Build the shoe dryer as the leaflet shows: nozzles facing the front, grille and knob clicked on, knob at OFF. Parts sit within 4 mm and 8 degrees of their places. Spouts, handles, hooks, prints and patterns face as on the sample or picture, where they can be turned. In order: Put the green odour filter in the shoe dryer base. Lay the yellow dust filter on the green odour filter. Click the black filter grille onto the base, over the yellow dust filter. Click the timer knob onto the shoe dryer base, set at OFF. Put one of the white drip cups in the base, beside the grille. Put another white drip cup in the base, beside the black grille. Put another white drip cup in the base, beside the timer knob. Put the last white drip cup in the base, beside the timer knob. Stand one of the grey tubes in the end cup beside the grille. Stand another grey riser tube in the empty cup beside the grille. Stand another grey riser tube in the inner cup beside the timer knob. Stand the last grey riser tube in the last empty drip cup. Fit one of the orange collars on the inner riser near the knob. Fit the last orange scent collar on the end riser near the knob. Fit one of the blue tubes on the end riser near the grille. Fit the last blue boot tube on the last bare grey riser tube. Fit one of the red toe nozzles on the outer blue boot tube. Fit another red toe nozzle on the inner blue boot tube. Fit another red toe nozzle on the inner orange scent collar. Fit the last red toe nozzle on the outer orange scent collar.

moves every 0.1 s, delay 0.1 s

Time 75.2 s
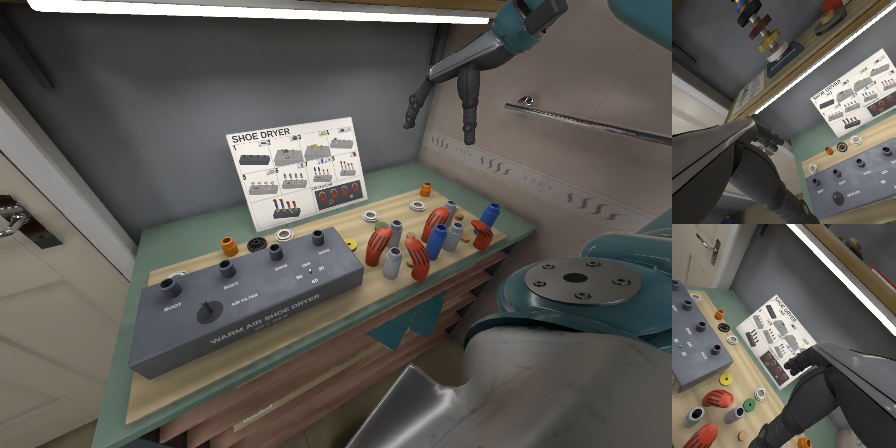C540 R546531355500600500433500574096t515488623i521606624m504606625e612514296 L462484302500600500567500426096t515512623i521394624m504394625e449479232

hold
hold
hold
hold
R499507503500497500500t500502501i500498501m500498500
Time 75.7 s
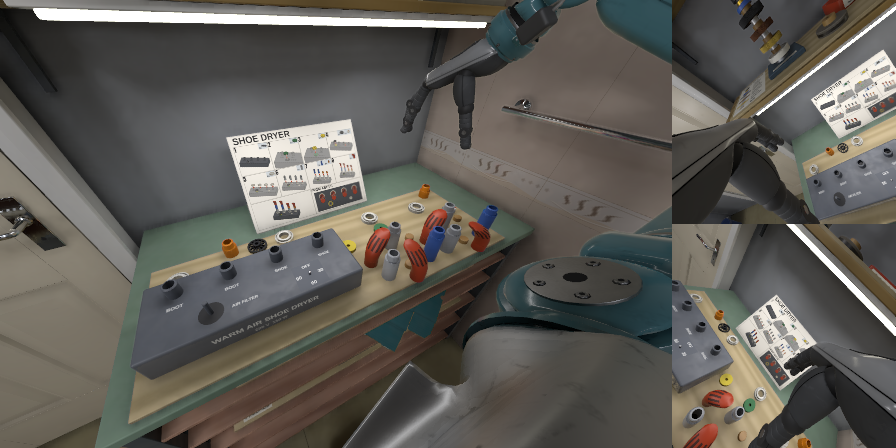C540 R546532356500600500433500574096t515488623i521606624m504606625e612514296 L461485302500600500567500426096t515512623i521394624m504394625e449479233

R498518507500494500500t500507501i500493501m500492500
R497529513500491500500t500511501i500489501m500488500
R495537517500488500500t500512501i500487500m500488500
R494544519500485500500t500506500i500495500m500499500
R494548520500484500500t500509501i500496501m500498500
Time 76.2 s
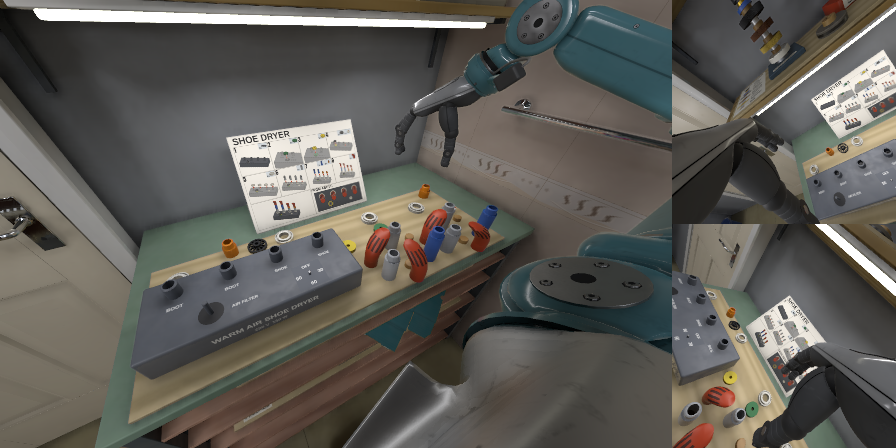C540 R543549363500600500420500560077t515501625i521592625m504594625e612522302 L461484302500600500567500426096t515512623i521394624m504394625e449479233

R494550521500483500500t500501500i500498500m500498500
R494550522501483500500t500503500i500496500m500495500
R494550522501484500500i500498499m500495500
R494549521500484500500t500505500i500498500m500498500
R494549521500483500500t501517499i500490500m500494499
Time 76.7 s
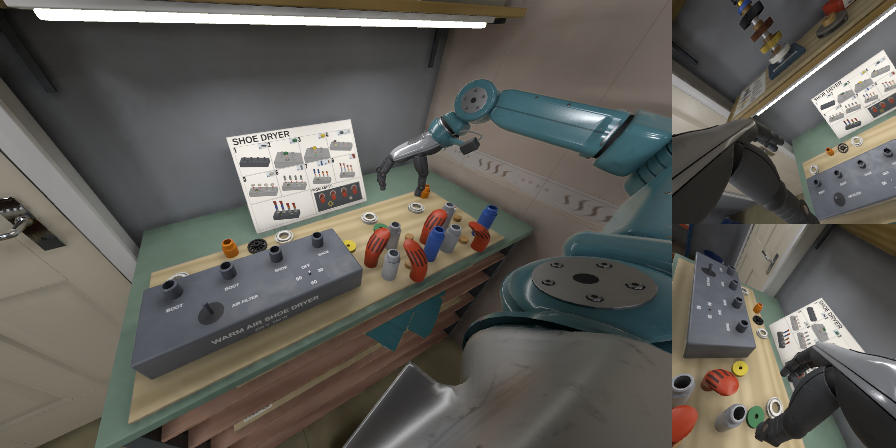C540 R540573373500600500407500536070t515505625i521589625m504590625e608528310 L461484302500600500567500426096t515512623i521394624m504394625e449479233

R494550521501483500500t500501500i500498500m500499500
R494548520501484500500t500496500i500502500m500499500
R495544519501485500500
R496538516500487500500
R496531513500490500500
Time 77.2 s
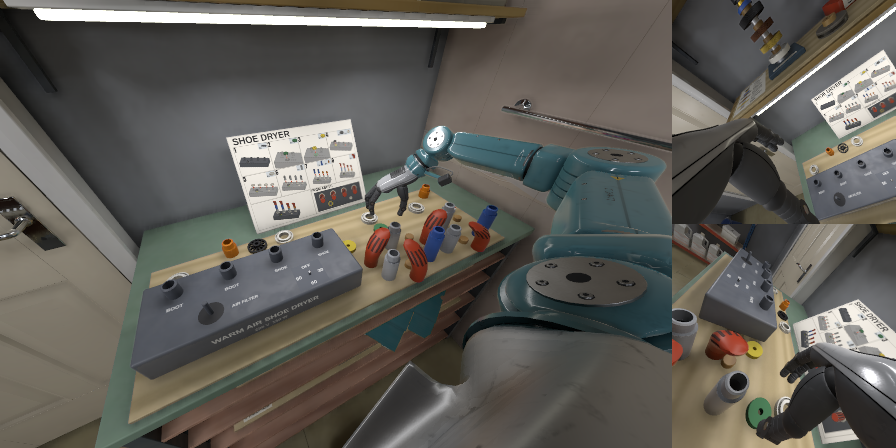C540 R537599384499600499400500507067t515506625i521588626m504588625e598540324 L461484302500600500567500426096t515512623i521394624m504394625e449479232

R497522510501493500500
R498514506501495499500
R499507503
hold
hold
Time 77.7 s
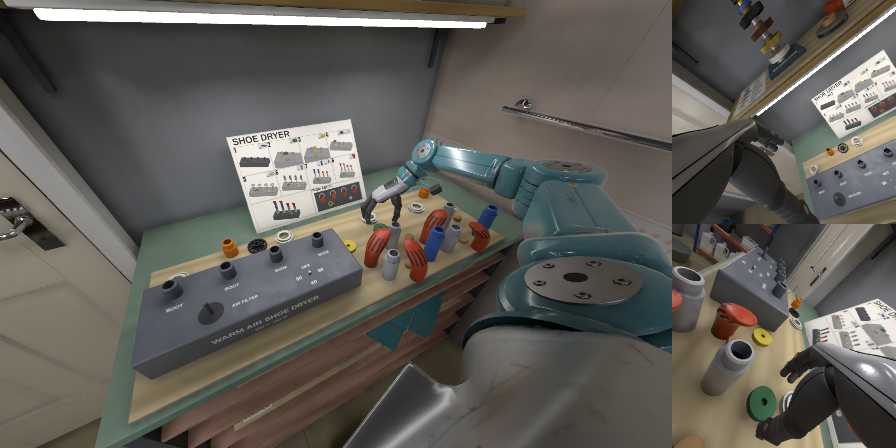C540 R536608388500600500400500497068t515505625i521588626m504588625e590547329 L461484302500600500567500426096t515512623i521394624m504394625e449479232

hold
hold
R501505498t500501500i500498500m500497500
R501511497t500503500i500496500m500495500
R501515497m500495500
R500516498t500503500i500496500m500495500
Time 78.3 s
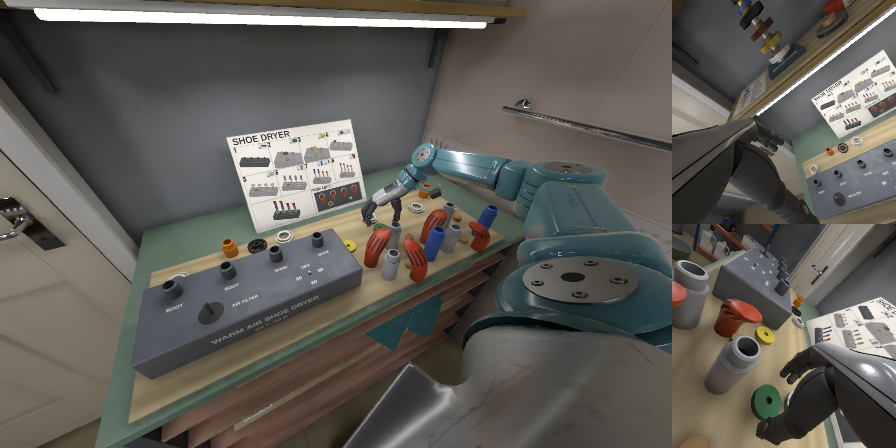C540 R537611387500600500400500497064t515507625i521586626m504585625e591548329 L461484302500600500567500426096t515512623i521394624m504394625e449479233

R500513499t500503500i500496500m500495500
R500509500t500503500i500496500m500495500
R500504500t500503500i500495500m500495500
Rt500503500i500495500m500495500
R500501500t500504500i500495500m500495500
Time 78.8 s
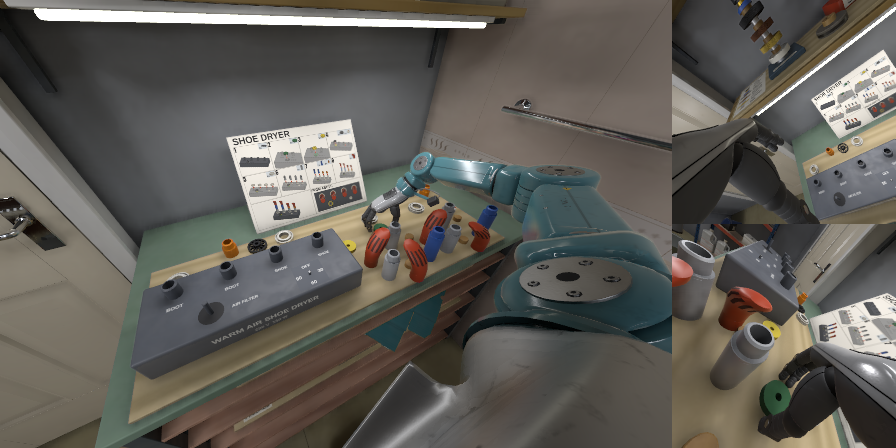C540 R537615387500600500400500497054t515511625i521580626m504578625e590549329 L461484302500600500567500426096t515512623i521394624m504394625e449479233

Rt500504500i500495500m500495500
Rt500504500i500495500m500495500
R501501500500500500500t500505500i500494500m500495500
Rt500505500i500494500m500495500
Rt500500499i500494500m500501500
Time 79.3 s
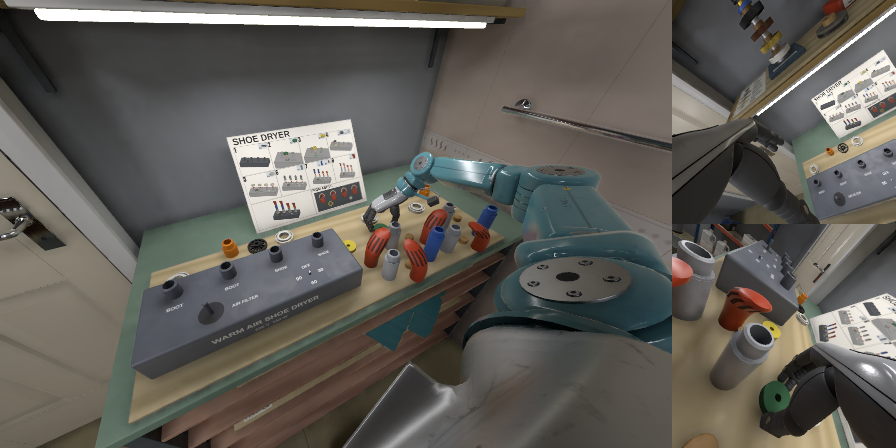C540 R537615387500600500400500497043t515515625i521574626m504571626e590549329 L461484302500600500567500426096t515512623i521394624m504394625e449479233

Ri500493500m500501500
Ri500493500
Ri500492499
R501502500t500506500i500496498m500498499
R501501500t500509500i500495498m500497499
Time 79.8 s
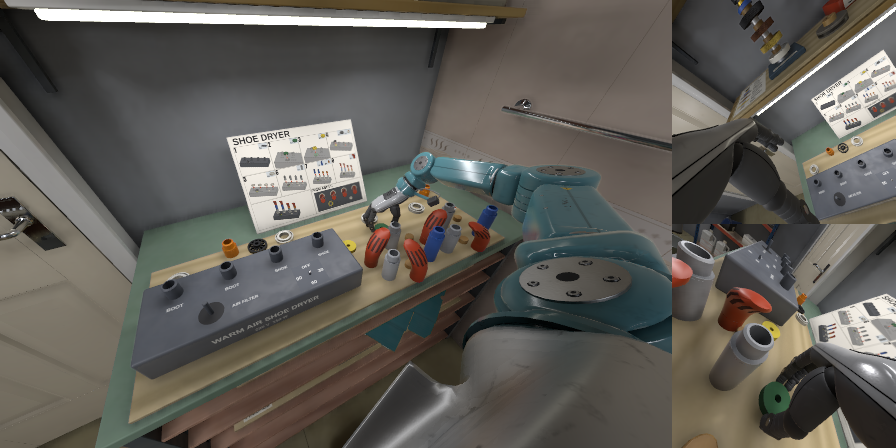C540 R536615387500600500400500497043t515513624i521570626m504572625e590549329 L461484302500600500567500426096t515512623i521394624m504394625e449479233

R501493500i500496499
R500481500
R499467499t500506500
R497457498t500505500m500499500
R488451490
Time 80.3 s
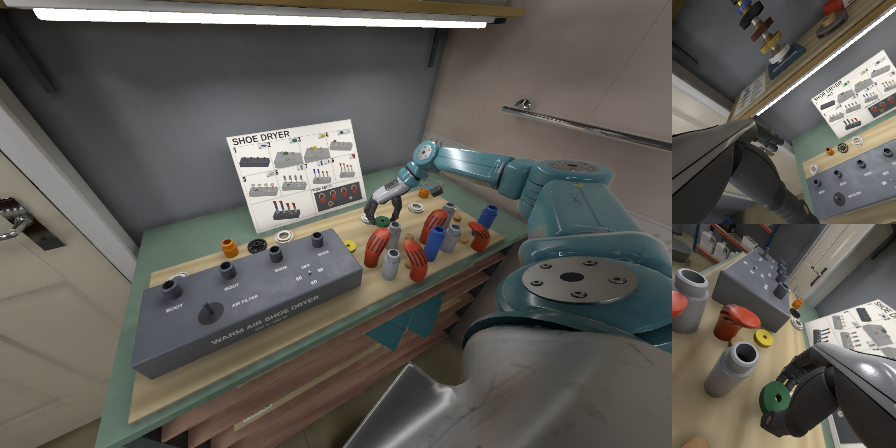C540 R536605386500600500400500497041t515515625i521571626m504571625e592547329 L461484302500600500567500426096t515512623i521394624m504394625e449479233

R477451481500499500500t501505499i500496499
R466463471
R457478464499499500500t501506499
R452488460499498500500t501507499m500498499
R450492459i499495499
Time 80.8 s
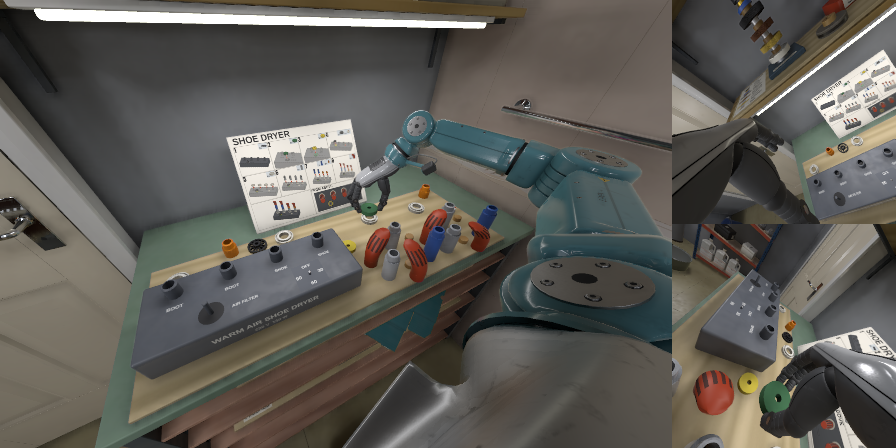C540 R520586372501600500400501495041t515515624i522571626m504571625e594542327 L461484302500600500567500426096t515512623i521394624m504394625e449479233

R450494458500499501500
R450495458500499501500e483504512
R451495458499499501500e476506515
R451494458499499500500
R451495458499498500500
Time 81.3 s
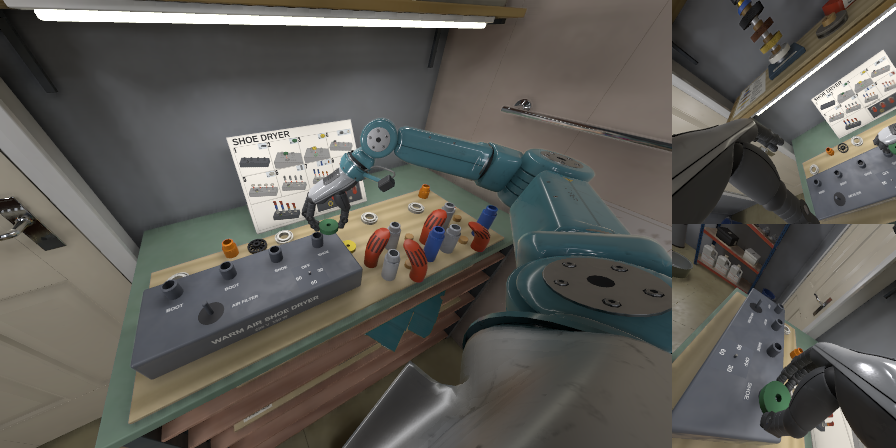C540 R493583350500600500400500493041t516515624i521571625m504571625e586545333 L461484302500600500567500426096t515512623i521394624m504394625e449479233

R450494459
R451495459500499501500t500506500m500499500
R451494459500499501500t500505500i500496499e448505513
R451494459e444502510
R452494459500499500500e442501506
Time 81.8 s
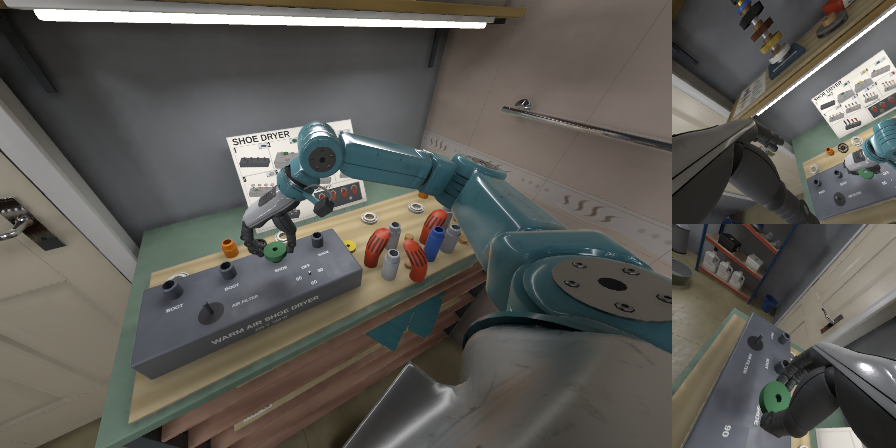C540 R466580327500600500400500491041t516514624i521571625m504571625e561551342 L461485302500600500567500426096t515512623i521394624m504394625e449479233

R456495462500498500500
R460496467
R467497473
R474497478
R482498484500499501500
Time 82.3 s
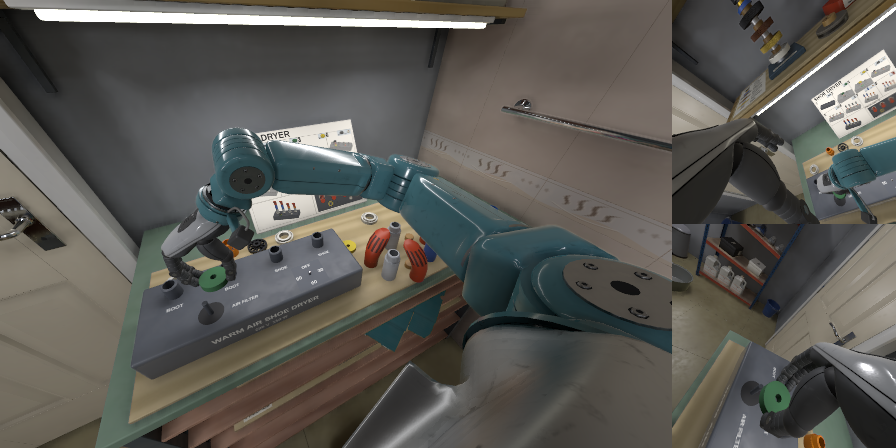C540 R445578309501600500401501489041t516514624i521571625m504571625e533551342 L461485302500600500567500426096t515512623i521394624m504394625e449479233

R489499490
R494499495
hold
hold
hold
R499507500
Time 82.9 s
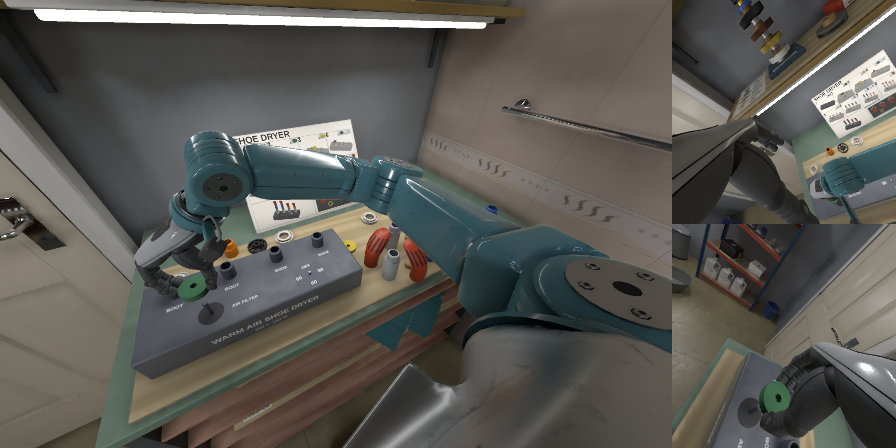C540 R440577305500600500401500488041t516514624i521571625m504571625e526551340 L461485302500600500567500426096t515512623i521394624m504394625e449479233

R498514500501500500500
R498518500502500500500
R498518500502500500500
R499515500
R500511500
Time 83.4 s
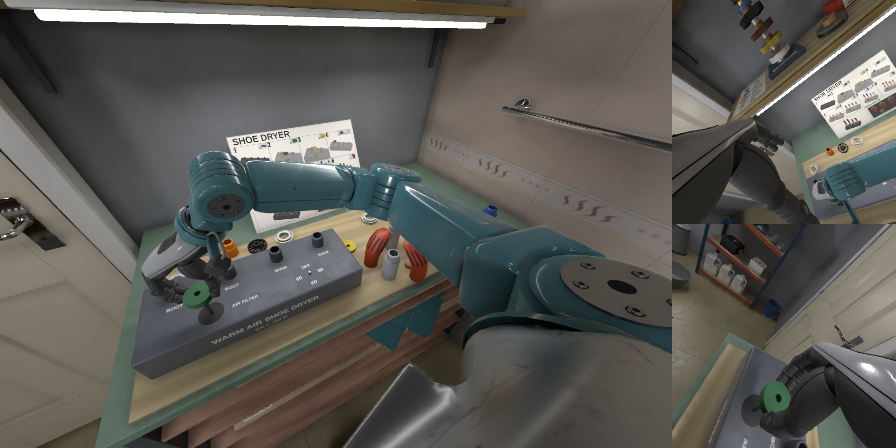C540 R439584306500600502401500488041t516514624i521571625m504571625e526554340 L461485302500600500567500426096t515512623i521394624m504394625e449479233

R500508500
R500507500
R500509500
R500511500
R500512500
